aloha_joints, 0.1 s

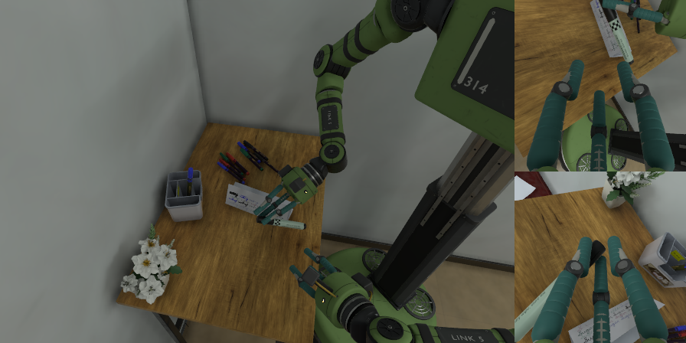R joints -8 47 -51 113 -49 -53 -144, 420 -227 169, 90 -5 -44, 35 -53 78, 21. L joints 27 21 -52 76 -82 55 -23, 418 -61 181, -8 -89 -45, -54 -34 77, 42. Torso joints 908. Camera 664 133 799, -37 -57 -73, -84 55 -1
[0.478, 0.369, -0.914, 1.326, -1.423, 0.957, -0.410, 0.41, -0.134, 0.821, -0.882, 1.979, -0.858, -0.931, -2.519, 0.21, 0.908]

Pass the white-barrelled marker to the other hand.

[0.481, 0.269, -0.947, 1.229, -1.455, 0.912, -0.435, 0.41, -0.073, 0.729, -0.940, 1.907, -0.997, -0.832, -2.514, 0.00, 0.908]
